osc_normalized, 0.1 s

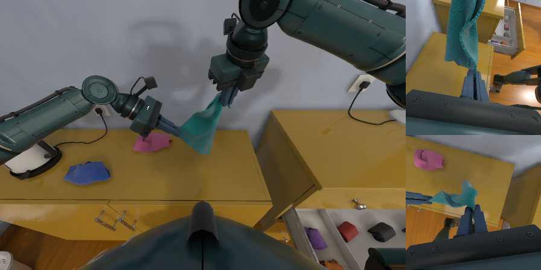R 442 -65 618, 34 8 -94, 44 -89 8, 7. L 428 82 518, 6 -74 -67, -100 -3 -5, 3. Base. Head 0 43. Camera 112 0 798, 73 0 -68, 0 -100 0

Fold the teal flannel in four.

[-0.002, -0.019, -0.025, -0.023, 0.007, 0.058, 0.88, 0.001, 0.012, 0.018, 0.094, -0.017, 0.013, 0.99, 0.000, 0.000, 0.000, 0.000, 0.000]
